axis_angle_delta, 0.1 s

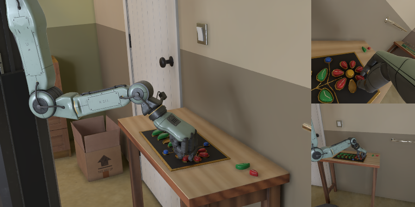R 528 218 24, -1 17 -98, 100 5 0, 8, tips 20 36 149, 21 72 151, 8 54 75, -13 52 68. Base. Camera 1219 -773 575, -60 74 -29, 79 61 -7

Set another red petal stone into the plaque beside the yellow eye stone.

position: -0.1 0.0 0.1; gripper: 0.9; thumb: 0.0 0.0 0.0; index: 0.0 0.2 0.0; middle: 0.0 0.0 0.1; ring: 0.0 0.0 0.0
base: 0.0 0.0 0.0
